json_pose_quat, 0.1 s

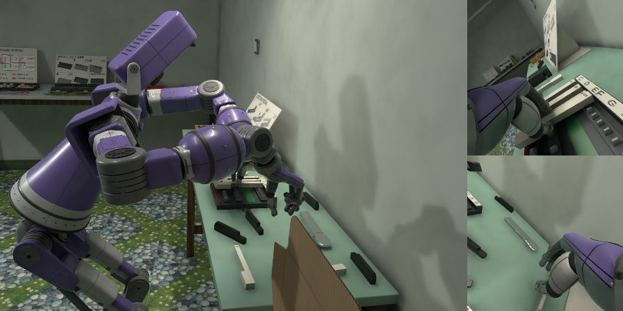R 499 -365 974, 0 -1 -100, 97 25 0, 27, tips 15 26 124, 24 68 125, 6 68 126, -10 40 66. L 471 53 880, 1 23 -97, 2 -97 -23, 11, tips 14 -32 124, 23 -58 125, 6 -58 125, -10 -43 55. Base. Camera 192 -1229 1415, 19 93 -32, 98 -18 5
{"right": {"position": [0.499, -0.365, 0.974], "rotation": [0.002, 0.613, 0.790, -0.002], "gripper": 0.027, "thumb": [0.015, 0.026, 0.124], "index": [0.024, 0.068, 0.125], "middle": [0.006, 0.068, 0.126], "ring": [-0.010, 0.040, 0.066]}, "left": {"position": [0.471, 0.053, 0.880], "rotation": [0.116, -0.993, -0.008, -0.004], "gripper": 0.011, "thumb": [0.014, -0.032, 0.124], "index": [0.023, -0.058, 0.125], "middle": [0.006, -0.058, 0.125], "ring": [-0.010, -0.043, 0.055]}, "base": [0.000, 0.000, 0.000]}

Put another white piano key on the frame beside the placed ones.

{"right": {"middle": [0.006, 0.068, 0.125]}, "left": {"position": [0.471, 0.053, 0.879], "rotation": [0.115, -0.993, -0.008, -0.004], "gripper": 0.015, "thumb": [0.014, -0.030, 0.123], "index": [0.023, -0.061, 0.125], "middle": [0.006, -0.061, 0.125]}}
